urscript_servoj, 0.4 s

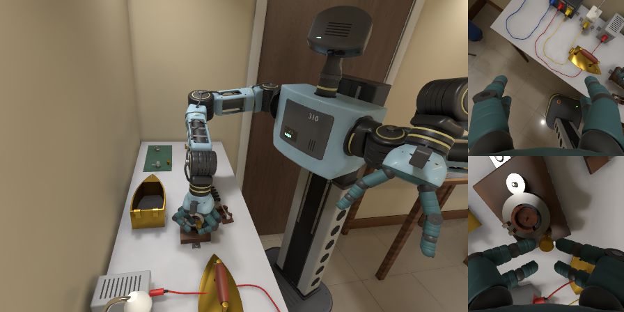R joints 85 17 -101 87 82 -71 -63, 484 7 40, 10 9 -99, -71 71 0, 23, tips 19 -20 109, 19 20 109, -19 19 108, -19 -19 109. L joints 70 121 -33 140 -68 86 -46, 316 376 317, 42 8 -90, 27 -96 4, 112, tips 19 66 131, 19 -66 131, -19 -66 131, -19 66 131. Torso joints 663. Base. Camera 720 496 583, -51 -73 -46, -84 53 10
servoj([1.4921, 0.2888, -1.7541, 1.5198, 1.4386, -1.2415, -1.0915]) # right
rq_move(202) # right
set_thumb([0.019, -0.020, 0.109]) # right
set_index([0.019, 0.020, 0.109]) # right
set_middle([-0.019, 0.019, 0.108]) # right
set_ring([-0.019, -0.019, 0.109]) # right
servoj([1.2228, 2.1057, -0.5726, 2.4390, -1.1954, 1.5034, -0.8050]) # left
rq_move(0) # left
set_thumb([0.019, 0.066, 0.131]) # left
set_index([0.019, -0.066, 0.131]) # left
set_middle([-0.019, -0.066, 0.131]) # left
set_ring([-0.019, 0.066, 0.131]) # left
set_torso([0.663])
set_base([0.000, 0.000, 0.0000])

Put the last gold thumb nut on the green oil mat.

servoj([1.5043, 0.2617, -1.7668, 1.5053, 1.3833, -1.3467, -0.0069]) # right
set_middle([-0.019, 0.020, 0.109]) # right
servoj([1.2212, 2.1030, -0.5675, 2.4362, -1.1937, 1.5073, -0.8043]) # left
set_torso([0.661])
